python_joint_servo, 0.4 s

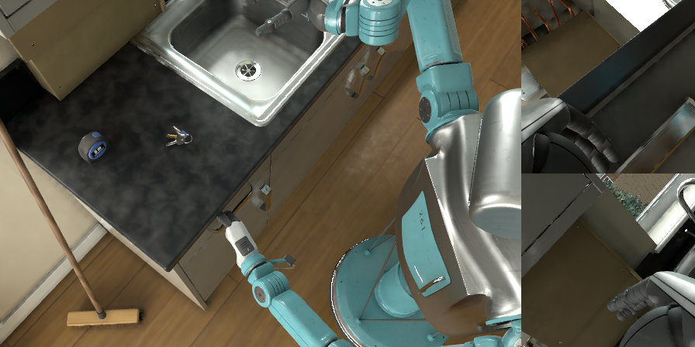R joints 11 110 43 133 60 -90 172, 471 -385 1313, 98 14 -14, 10 -97 -24, 96, tips 15 -12 123, 21 106 124, 4 106 125. L joints 63 5 -84 60 -152 -10 -152, 574 -162 805, 33 -63 -71, -33 62 -71, 28, tips 15 -25 124, 21 -69 125, 4 -68 125. Torso joints 246. Camera 542 221 1931, -6 -42 -91, -99 13 0
right.servo_j([0.190, 1.913, 0.745, 2.325, 1.053, -1.565, 2.997])
right.gripper.move(0.096)
right.move_thumb(0.015, -0.012, 0.123)
right.move_index(0.021, 0.106, 0.124)
right.move_middle(0.004, 0.106, 0.125)
left.servo_j([1.102, 0.094, -1.473, 1.042, -2.652, -0.171, -2.661])
left.gripper.move(0.028)
left.move_thumb(0.015, -0.025, 0.124)
left.move_index(0.021, -0.069, 0.125)
left.move_middle(0.004, -0.068, 0.125)
torso.move(0.246)

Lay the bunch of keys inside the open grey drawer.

right.servo_j([0.190, 1.912, 0.744, 2.325, 1.053, -1.564, 2.996])
left.servo_j([1.106, 0.050, -1.497, 0.950, -2.650, -0.216, -2.646])
left.gripper.move(0.016)
left.move_thumb(0.015, -0.032, 0.125)
left.move_index(0.021, -0.061, 0.126)
left.move_middle(0.004, -0.061, 0.125)
